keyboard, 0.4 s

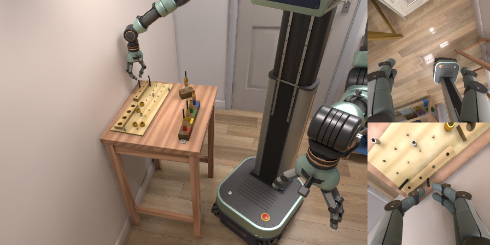R -297 747 1294, -4 100 -3, -81 -5 -58, 13, tips 0 -16 146, 12 15 147, -12 15 147. L 256 581 375, 0 100 0, -72 0 69, 126, tips 0 75 145, 12 -74 147, -12 -74 147. Base. Camera 850, -4 65 76, 100 6 0

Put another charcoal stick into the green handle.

R> a1 f15 s1 x1
